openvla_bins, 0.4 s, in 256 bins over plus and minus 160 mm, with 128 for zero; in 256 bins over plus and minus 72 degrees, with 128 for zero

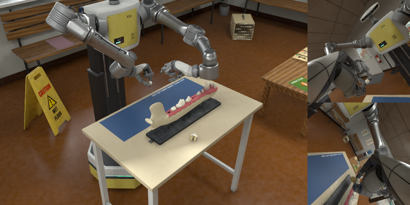R -21 -110 1578, 55 65 53, 38 -76 53, 9, tips 16 32 134, 17 64 135, 7 49 68, -11 47 60. L 68 -139 1534, -65 45 61, 71 65 28, 29, tips 13 -19 134, 17 -82 135, 7 -47 80, -11 -43 72. Base. Camera 1064, -1 -82 -57

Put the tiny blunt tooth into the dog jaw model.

139 104 113 128 127 126 0 128 128 128 127 129 128 128 128 128 128 128 128 103 123 132 143 103 136 71 128 128 128 128 128 128 128 128 128 128 128 128 128 128 128
